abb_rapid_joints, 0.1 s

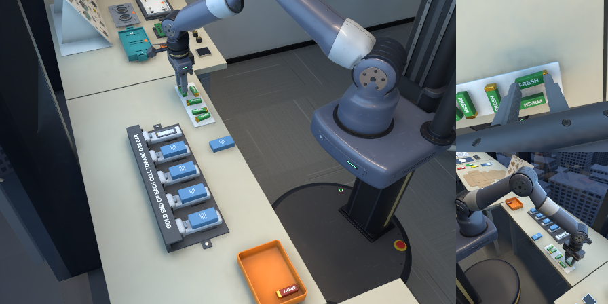R joints 61 68 55 0 57 -52, 349 -514 38, 0 1 -100, -15 -99 -1, 34. Torso joints 530. Base. Camera 863 532 933, -38 -57 -73, -83 55 0
MoveAbsJ [60.6,67.8,55.3,0.0,57.3,-51.8], vmax, fine, tool0;
g_MoveTo 34.0;
Set_torso [529.5];
Set_base [0.0,0.0,0.0];

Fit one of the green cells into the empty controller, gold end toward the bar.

MoveAbsJ [60.5,67.6,55.4,-0.4,57.3,-38.5], vmax, fine, tool0;
g_MoveTo 25.3;
Set_base [0.1,0.1,0.0];
